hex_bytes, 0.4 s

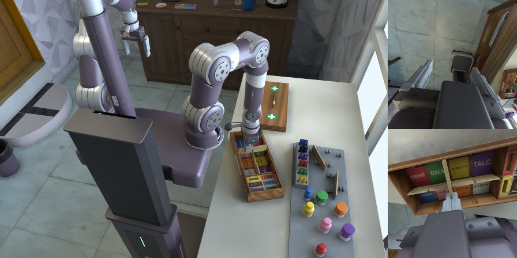R 166 971 808, -1 100 0, 12 0 -99, 3. L -311 707 1198, 0 100 0, 96 0 -28, 94. Base. Camera 1045, -5 72 69, 100 7 0

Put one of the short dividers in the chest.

8027FE87D800800800FFF800800800800800800000800800800
